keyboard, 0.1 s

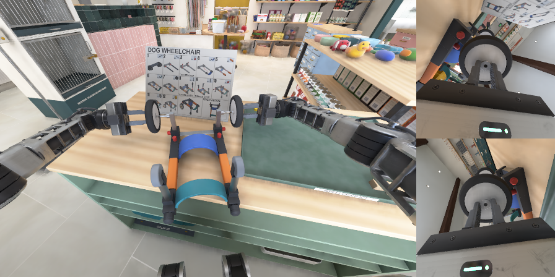R 124 293 459, -99 0 -11, 3 97 -26, 23. L -216 293 422, 99 0 11, -6 -87 49, 22. Base. Head -7 43. Camera 405, 0 69 73, 100 0 0

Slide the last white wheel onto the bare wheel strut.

R> a4 s1 x23 L> d3 f1 x22
